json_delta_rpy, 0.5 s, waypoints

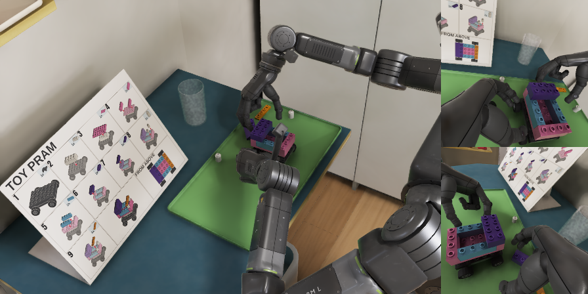R 533 -110 61, -37 19 -91, 59 81 -7, 69, tips 15 5 124, 24 89 125, 6 89 125, -10 40 66, -22 39 60. L 462 8 64, 9 -76 -65, -97 -21 10, 44, tips 15 -17 124, 24 -76 125, 7 -76 125, -10 -40 66, -21 -39 59. Base. Camera -26 767 1034, 44 -54 -71, -82 -57 -8

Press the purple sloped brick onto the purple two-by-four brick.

{"right": {"position": {"x": 34.1, "y": 3.1, "z": 3.3}, "rotation": {"roll": -7.2, "pitch": -11.5, "yaw": 33.0}, "thumb": {"thumb_x": 0.1, "thumb_y": 0.0, "thumb_z": 0.0}, "index": {"index_x": 0.2, "index_y": 0.1, "index_z": 0.0}, "middle": {"middle_x": -0.1, "middle_y": -0.6, "middle_z": 0.0}, "ring": {"ring_x": 0.0, "ring_y": 0.0, "ring_z": -0.7}, "little": {"little_x": 0.2, "little_y": -0.1, "little_z": 0.0}}, "left": {"position": {"x": -0.4, "y": 0.6, "z": 0.0}, "rotation": {"roll": 0.0, "pitch": 0.1, "yaw": 0.0}, "thumb": {"thumb_x": -0.1, "thumb_y": -0.2, "thumb_z": 0.0}, "index": {"index_x": 0.0, "index_y": 0.1, "index_z": 0.0}, "middle": {"middle_x": 0.0, "middle_y": -0.5, "middle_z": 0.0}, "ring": {"ring_x": -0.1, "ring_y": -0.1, "ring_z": -0.7}, "little": {"little_x": 0.3, "little_y": 0.0, "little_z": 0.1}}, "base": {"forward": 0.0, "left": -0.1, "turn_left": 0.0}}
